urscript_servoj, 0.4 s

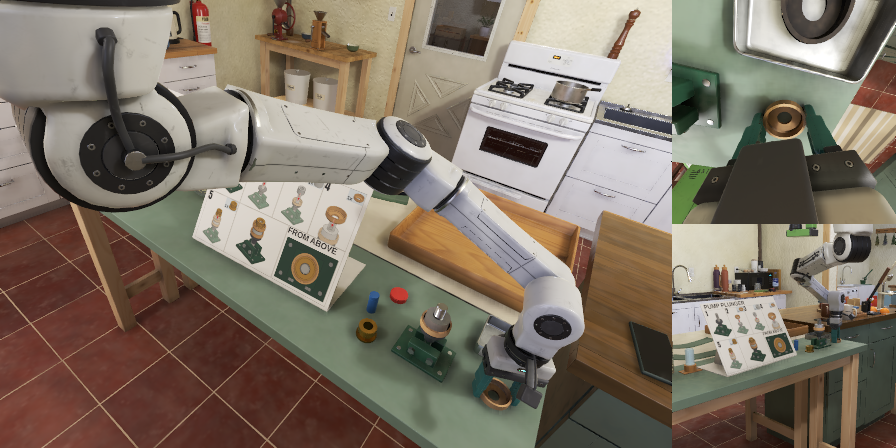R joints 21 78 114 66 -88 -63 -106, 631 -452 15, 0 0 -100, 29 -96 0, 56. Torso joints 540. Base. Camera 157 -295 609, 75 32 -58, 46 -88 11
servoj([0.3613, 1.3599, 1.9919, 1.1452, -1.5404, -1.1064, -1.8526])
rq_move(103)
set_torso([0.540])
set_base([0.000, 0.000, 0.0000])

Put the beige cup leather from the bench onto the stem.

servoj([0.3459, 1.4135, 1.9867, 1.2018, -1.5665, -1.1307, -1.8757])
rq_move(130)
set_torso([0.541])
set_base([0.000, 0.000, 0.0001])
